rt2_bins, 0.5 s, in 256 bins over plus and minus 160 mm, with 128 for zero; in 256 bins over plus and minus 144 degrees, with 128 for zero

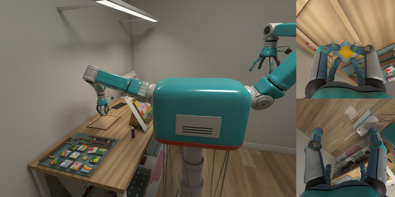R 280 -395 465, 0 0 -100, 0 100 0, 126, tips 0 -73 123, 72 0 123, 0 72 123, -72 0 123. L 270 686 120, -1 2 -100, 7 -100 -2, 37, tips 0 24 123, 26 0 123, 0 -26 123, -27 0 123. Base. Camera -763 68 654, 91 22 -35, 21 -98 -4

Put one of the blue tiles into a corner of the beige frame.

0 128 128 128 128 128 128 0 128 128 128 128 128 128 128 128 128 128 128 128 125 175 118 129 125 168 210 128 128 128 128 128 128 128 128 128 128 128 128 128 128 128
